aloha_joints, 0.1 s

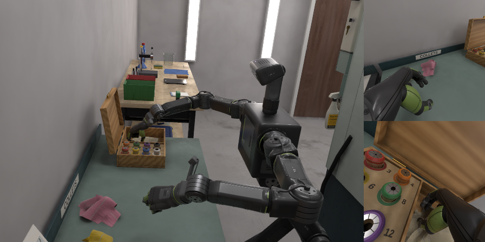R joints 83 58 -91 85 -119 53 -134, 600 -358 32, 0 0 -100, 99 -14 0, 27, tips 15 26 124, 24 68 125, 6 68 125, -10 41 65, -21 40 57. L joints 71 87 -70 101 -61 47 -173, 465 349 145, -1 -57 -82, -99 12 -6, 39, tips 15 -20 124, 23 -74 125, 6 -74 125, -10 -40 66, -21 -39 60. Torso joints 393. Base. Camera 484 1286 792, -7 -93 -35, -100 5 7
[1.242, 1.520, -1.226, 1.769, -1.063, 0.818, -3.028, 0.41, 0.015, -0.020, 0.124, 0.023, -0.074, 0.125, 0.006, -0.074, 0.125, -0.010, -0.040, 0.066, -0.021, -0.039, 0.060, 1.443, 1.005, -1.591, 1.481, -2.077, 0.930, -2.344, 0.28, 0.015, 0.026, 0.124, 0.024, 0.068, 0.125, 0.006, 0.068, 0.125, -0.010, 0.041, 0.065, -0.021, 0.040, 0.057, 0.393, 0.000, 0.000, 0.000]

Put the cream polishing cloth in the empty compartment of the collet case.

[1.242, 1.520, -1.226, 1.769, -1.063, 0.818, -3.028, 0.41, 0.015, -0.019, 0.124, 0.024, -0.074, 0.126, 0.006, -0.074, 0.125, -0.010, -0.040, 0.065, -0.021, -0.039, 0.060, 1.448, 1.000, -1.589, 1.476, -2.072, 0.934, -2.349, 0.27, 0.015, 0.026, 0.124, 0.024, 0.067, 0.125, 0.006, 0.068, 0.125, -0.010, 0.041, 0.066, -0.021, 0.040, 0.059, 0.394, 0.000, 0.000, 0.000]
